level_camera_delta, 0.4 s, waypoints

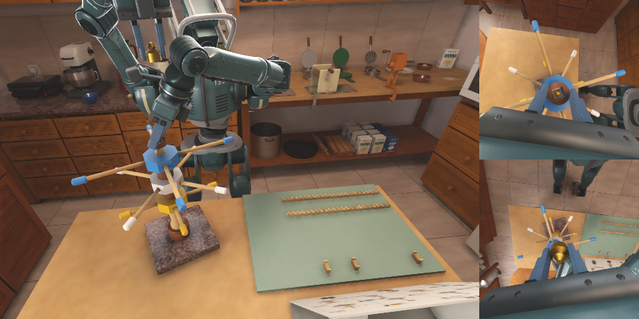R -208 118 627, 0 100 0, 91 0 42, 33. L -205 285 515, -49 87 2, 4 0 100, 40. Base. Camera 655, -2 56 83, 100 3 0

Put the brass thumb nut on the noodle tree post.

R500500500500501501467 L500519500500500500490
